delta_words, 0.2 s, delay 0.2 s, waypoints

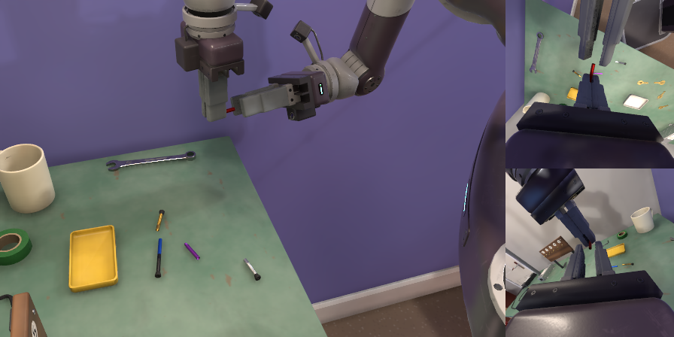R -10 404 662, -86 -1 -50, -46 42 78, 22. L -54 396 637, 0 100 0, 50 0 -87, 5. Camera 614, 0 62 78, 100 -1 0

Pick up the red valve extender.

R left 13 near 7 tipaway 0 close 7 L right 0 cw 1 close 4
